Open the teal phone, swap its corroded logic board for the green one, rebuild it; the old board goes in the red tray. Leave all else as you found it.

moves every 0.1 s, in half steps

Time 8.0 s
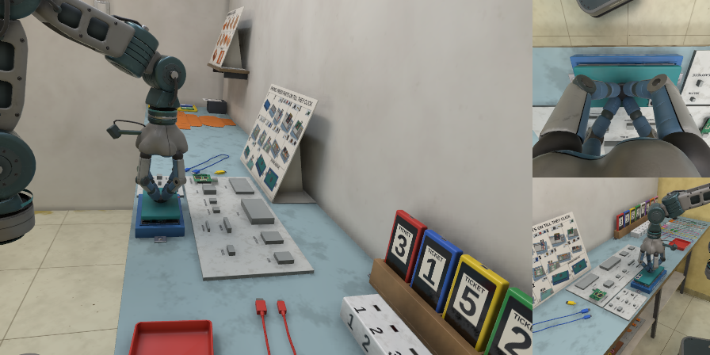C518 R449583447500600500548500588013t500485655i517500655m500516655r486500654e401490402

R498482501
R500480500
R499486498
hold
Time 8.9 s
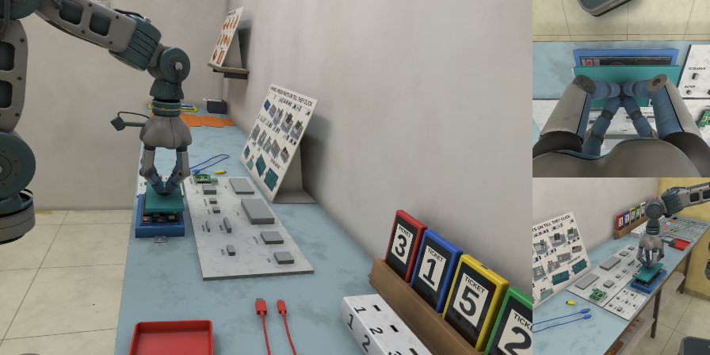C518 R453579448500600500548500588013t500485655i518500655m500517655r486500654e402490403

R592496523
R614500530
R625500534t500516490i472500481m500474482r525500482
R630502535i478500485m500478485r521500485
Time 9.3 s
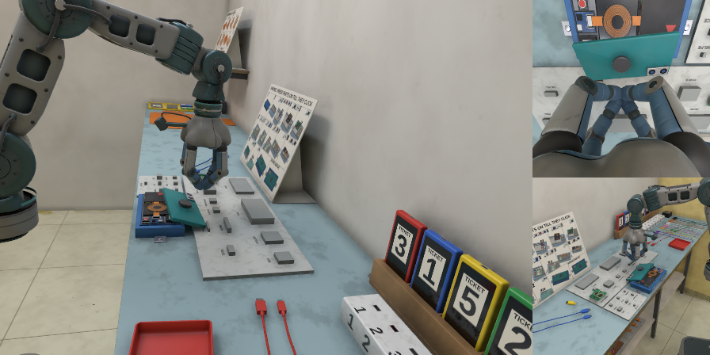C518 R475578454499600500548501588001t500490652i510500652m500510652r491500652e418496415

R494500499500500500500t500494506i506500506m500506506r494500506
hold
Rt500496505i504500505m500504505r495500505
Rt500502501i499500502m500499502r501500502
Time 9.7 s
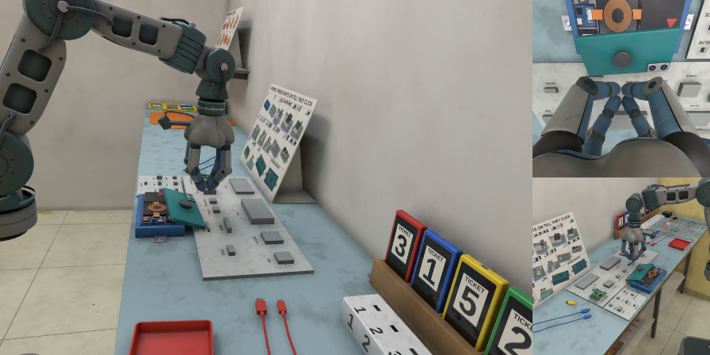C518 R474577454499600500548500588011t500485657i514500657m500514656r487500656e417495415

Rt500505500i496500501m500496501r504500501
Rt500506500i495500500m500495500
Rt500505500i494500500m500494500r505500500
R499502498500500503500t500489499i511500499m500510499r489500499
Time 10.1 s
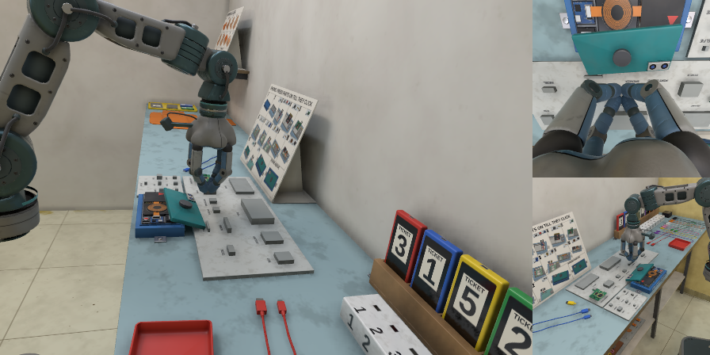C518 R474578454499600500548501588005t500489659i512500659m500512659r488500659e417495415

R493502498499498508500t500481499i523500499m500522499r477500499
R489504496497496515500
R481506495495494525500t500486500
R474510493493492535500
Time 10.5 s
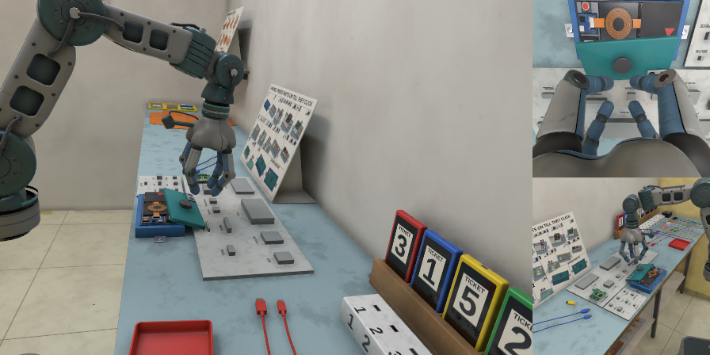C518 R471579453488599497545508589043t500470658i533500658m500532658r468500658e421497416

R472516492491490536500
R474520491493492529500t500498500m500501500
R481522493497494518500
R488518495499498508500
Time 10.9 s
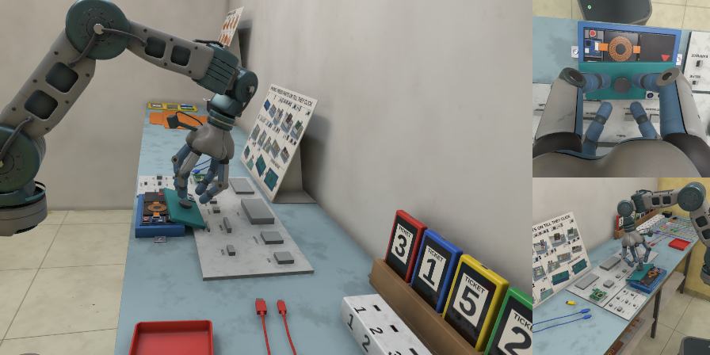C518 R466582452469595491537521590050t500466658i535500658m500534658r465500658e429502421

hold
R497502500
hold
hold
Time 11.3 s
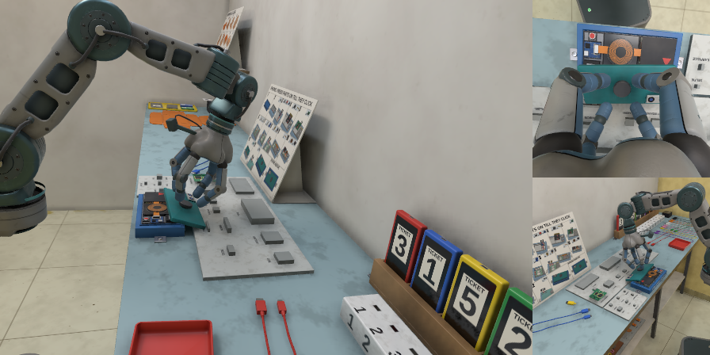C518 R465584451467594491537521590050t500465658i535500658m500534658r465500658e429502421

R500510500500500503500
R498520501
R497522500498500501500
R496516498
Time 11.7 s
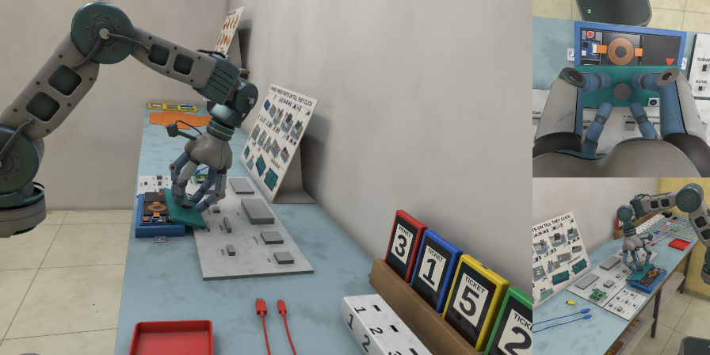C518 R464587451466594490537523590050t500465658i535500658m500534658r465500658e430503422

R496512498
R497508500
hold
hold
Rt500506500i494500500m500494500r505500500
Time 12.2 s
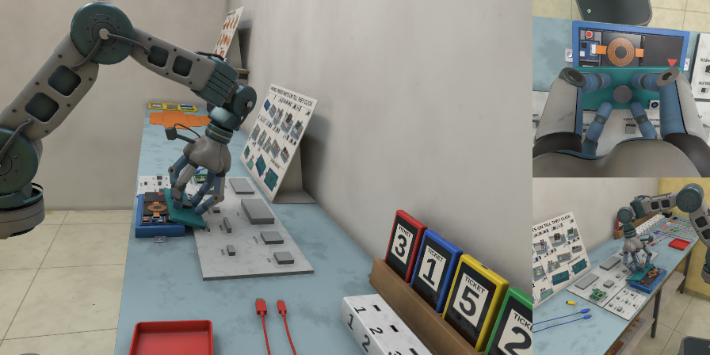C518 R464588451466594490537523590050t500465658i535500658m500534658r465500658e430503421

hold
Ri494500500r505500500
Rt500506500i494500500m500494500r505500500
Rt500506500i494500500m500494500r505500500
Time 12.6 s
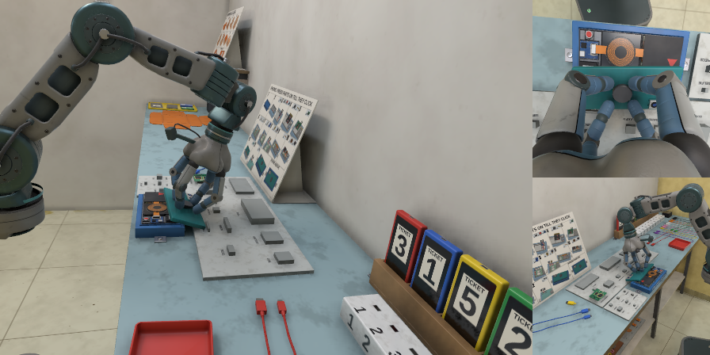C518 R464588451466594490537523590035t500473658i527500658m500527658r471500658e430503421

Rt500506500i494500500m500494500r505500500
Rt500506500i499500500m500494500r505500500
R500502500t500501500m500499500r505500500
Rr505500500
Ri499500499r505500500
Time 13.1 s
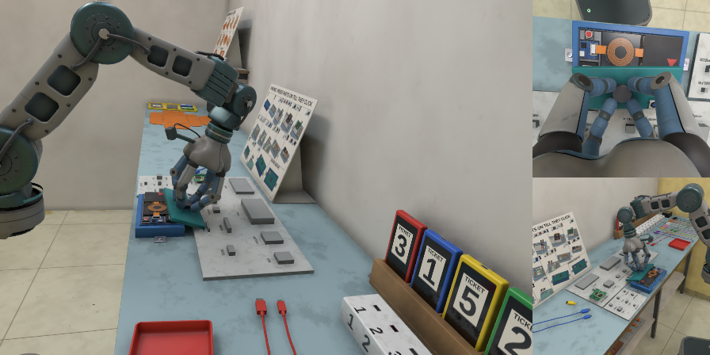C518 R464588451466594490537522590029t500476658i526500658m500524658r477500658e430503421

Rt500505498i495500498m500495498r503500499
Rt500508497i490500496m500490496r506500496
Rt500510496i486500494m500486494r510500494
R500498500i487500495r510500495
R500494500
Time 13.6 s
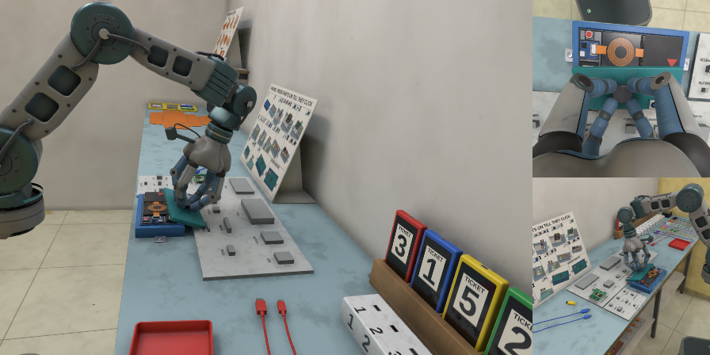C518 R464588451466594490537523590027t500478658i525500658m500523658r479500657e430503421

R500490500
R500486500
R500480500
R500474500
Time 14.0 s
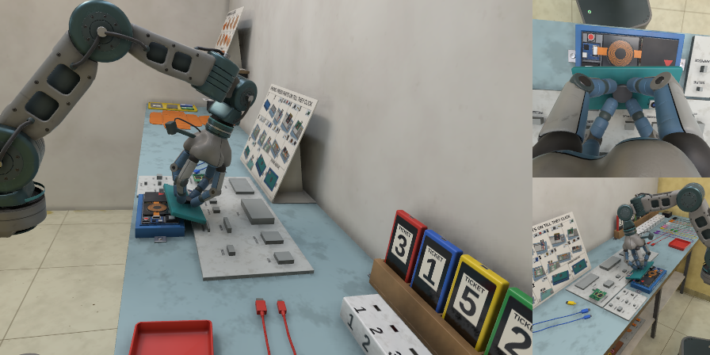C518 R464585451466594490537523590026t500478658i525500658m500523658r479500657e430502421

R500482500
R499494498
hold
hold
R510496502502500499500
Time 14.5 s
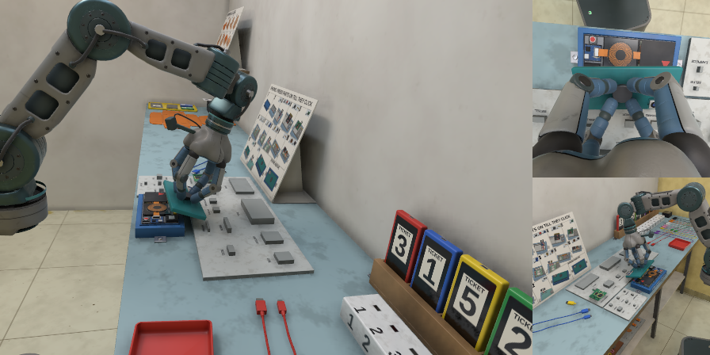C518 R464583451466594490537523590026t500478658i525500658m500523658r479500657e429502422

R522490508502500496500
R541490512502502490500
R561494517503504485500
R580498522505506481500
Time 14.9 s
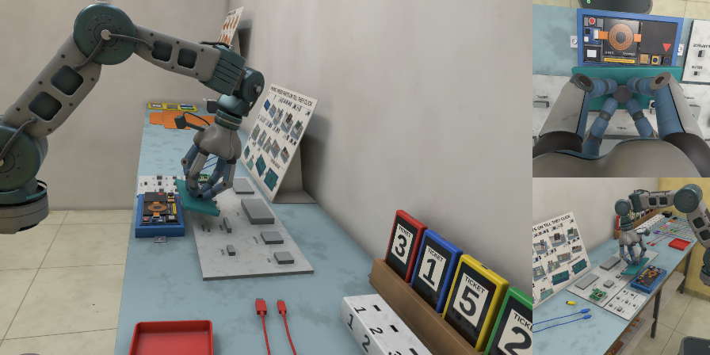C518 R472582454472596492539519590026t500478658i525500658m500523658r479500657e432504423

R591498525505506478500
R597498529505504475500
R598498527507504474500e536550499
R591502525506504476500e535556502
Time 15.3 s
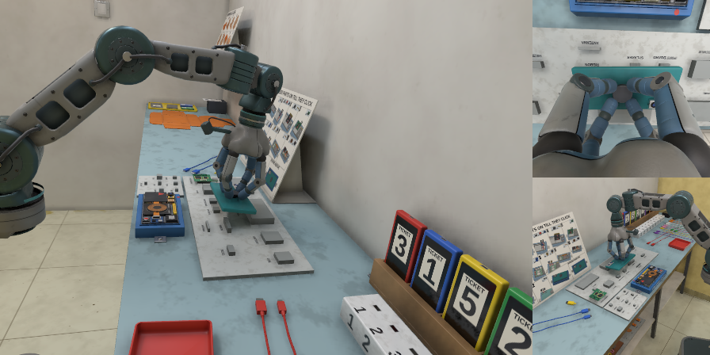C518 R493582459488599497545508589026t500478658i525500658m500523658r479500657e439512425

R579510523506504479500e529554507
R554522518503502485500e515546508
R530528508502500490500
R514526504
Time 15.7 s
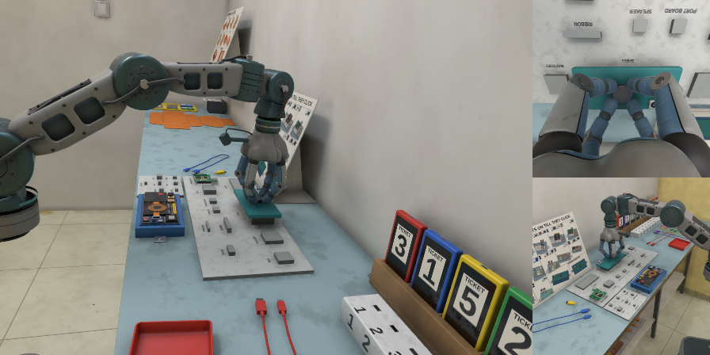C518 R505586463498600500546501589026t500478658i525500658m500523658r479500657e444522426

R504520502500500497500
R500514503
R500510500
R500508500
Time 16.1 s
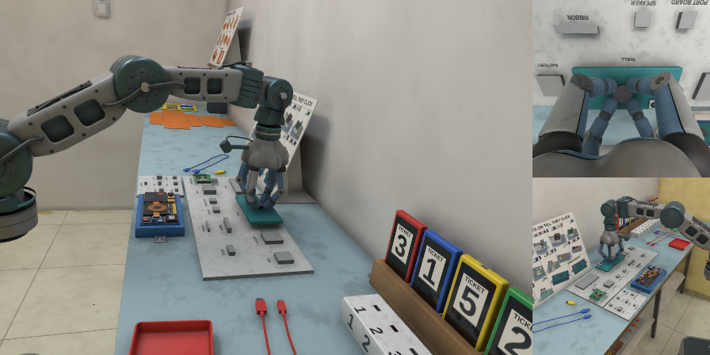C518 R506589463499600500546501589026t500478658i525500658m500523658r479500657e444523427

hold
R500502500
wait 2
Rt500504498i494500497m501494497r505500498
Rt500499500i499500500m500499500r499500500
Rt500498500i502500500m500502500r498500500
Rt500496500i504500500m500504500r496500500
Rt500489500i510500500m500511500r489500500
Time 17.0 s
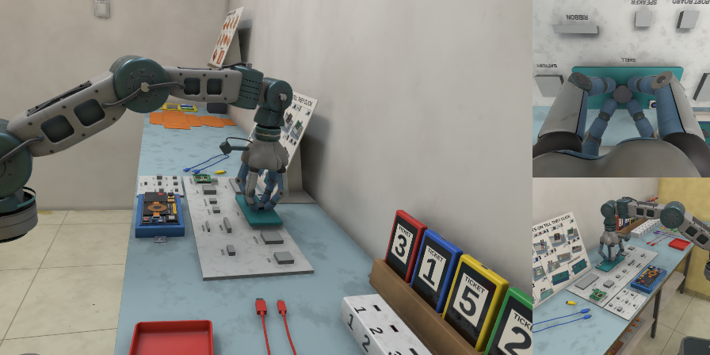C518 R506590463499600500546500589032t500475658i527500658m500525657r476500657e444523427

Rt500488499i512500499m500513499r489500500
Rt500490500i512500500m500513500
Ri509500499m500510500
Rt500500501i501500500r498500501
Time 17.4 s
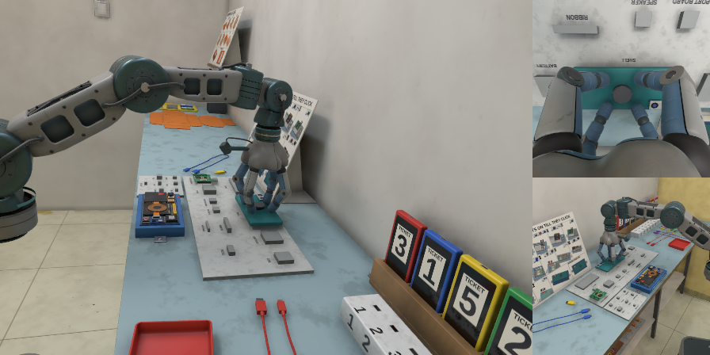C518 R505590463499600500546501589056t500464657i540500657m500538657r466500657e444523427

Rt500501500i497500500m500499500r501500500
Rt500504498i491500498m500492498r506500498
Rt500507498i488500497m500486497r511500497
R500500500t500506498i489500497r510500497
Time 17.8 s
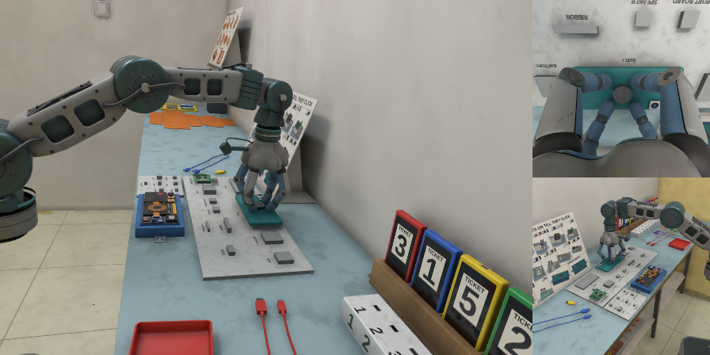C518 R506590463499600500546501589043t500469656i531500655m500530655r473500655e444523427

R500494500t500505499m500492498
R495480497t500496502i505500503m500506503r491500503
R483458496m500508503
R454450486t500497501i504500502m500504502r496500502
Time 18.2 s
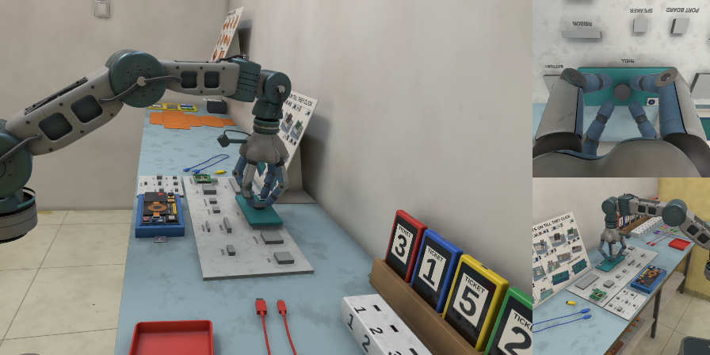C518 R504586463499600500547500589044t500468657i531500657m500531657r470500657e442520426

R416464474t500503499i496500499m500495499r506500499
R387480464t500501500i499500500m500499500r501500500
R374492461t500503499i494500498m500495498r504500498
R371498461t500502501i499500501m500499501r499500501e410444426
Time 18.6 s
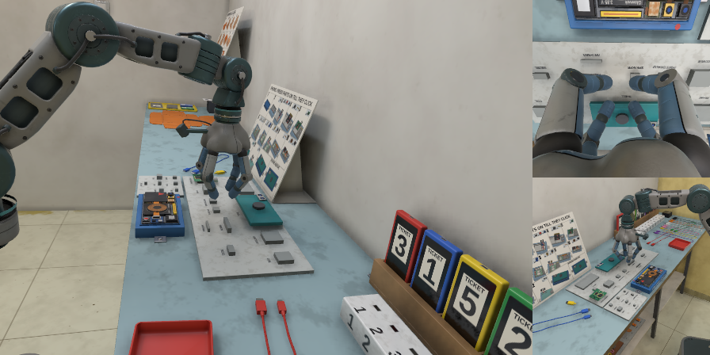C518 R479581455500600500547500589041t500469657i529500656m500529656r472500656e426504413

R371500461500502503500t500501500i498500500m500498500r503500500
R377500462t500503499i495500498m500494498r507500498
R387502467t500501500i499500500m500499500r501500500
R409504472500500503500t500504499i495500499m500496499r503500499
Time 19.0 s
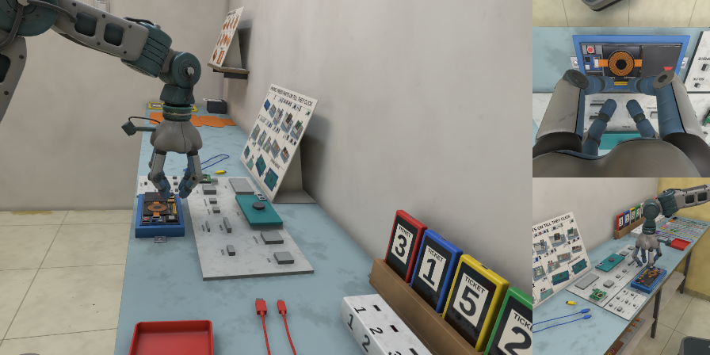C518 R455581447500600500547500588035t500472657i526500656m500526656r476500656e408495399

R438508482t500499501i502500501m500502501r498500501
R467508491t500502499i496500499m500496499r503500499
Rt500498501i504500502m500504502r496500502
R497502500t500499501m500503502
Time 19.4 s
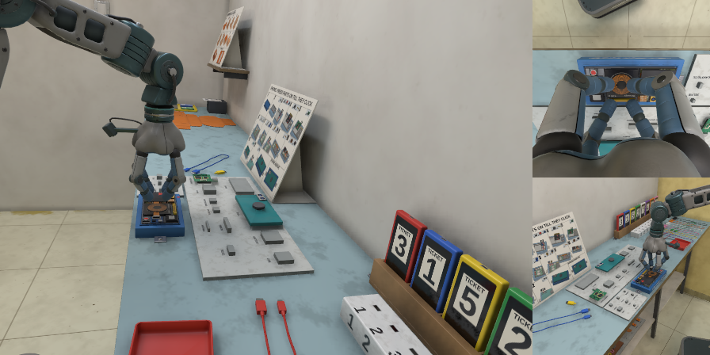C518 R448582445500600500547500588034t500472657i526500656m500525656r475500656e403493394

hold
hold
R500510500m500501500r499500500
R500520500
